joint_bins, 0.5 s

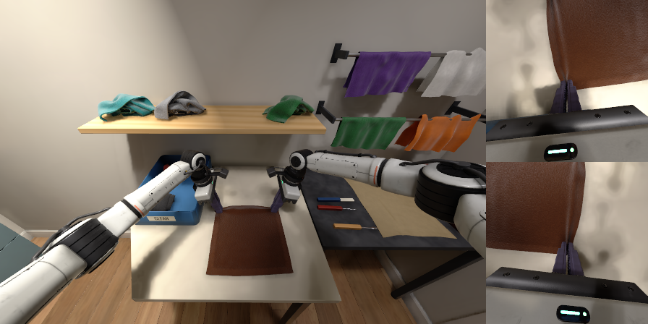R joints 83 24 -107 63 105 -61 125, 567 -130 17, 1 23 -97, 100 -2 0, 4. L joints 55 15 -51 62 -122 88 -57, 564 97 17, 1 -22 -97, -100 0 -1, 5. Torso joints 395. Base. Head 0 38. Camera 154 0 577, 79 0 -61, 0 -100 0

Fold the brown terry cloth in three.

128 128 128 128 128 128 128 9 151 140 77 127 171 104 139 10 127 128 128 128 128 128
